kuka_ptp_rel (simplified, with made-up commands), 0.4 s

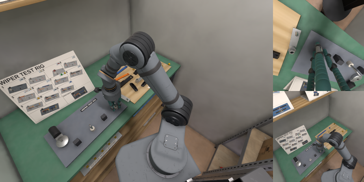R joints 39 -80 33 114 -10 38 108, 441 129 33, 0 1 -100, -97 -23 0, 33. Torso joints 745. Camera 10 143 732, 57 -21 -79, -35 -94 0

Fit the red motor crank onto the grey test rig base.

PTP_REL {A1 -1.55, A2 1.68, A3 -5.60, A4 -0.68, A5 -2.03, A6 7.38, A7 -2.67}
